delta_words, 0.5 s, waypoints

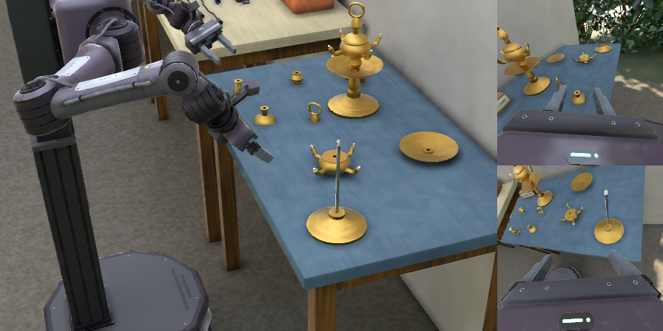R -30 846 1408, 43 73 53, 52 28 -80, 110. L -113 938 2050, 64 33 -69, -76 24 -60, 51. Base. Camera 1910, -2 54 84, 100 4 0

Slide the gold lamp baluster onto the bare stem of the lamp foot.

R right 0 tipaway 0 L right 4 down 85 away 72 tipnear 1 ccw 29 tipleft 18 B500500500
